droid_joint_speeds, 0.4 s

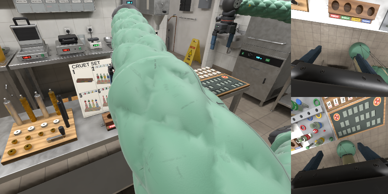R joints 123 25 -91 101 -58 96 -102, 641 43 1181, 0 0 -100, 0 -100 0, 110. L joints 36 121 -20 115 121 -97 12, 441 647 1144, 0 0 -100, 0 -100 0, 110. Torso joints 494. Base. Camera -13 776 1402, 78 -32 -54, -38 -93 0

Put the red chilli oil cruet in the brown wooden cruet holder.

[0.00, 0.02, 0.00, 0.01, 0.00, 0.00, 0.00, 0.00, 0.00, 0.01, 0.02, 0.01, 0.01, 0.00, 0.01, 0.00, 0.000, 0.054, 0.206, 0.373]
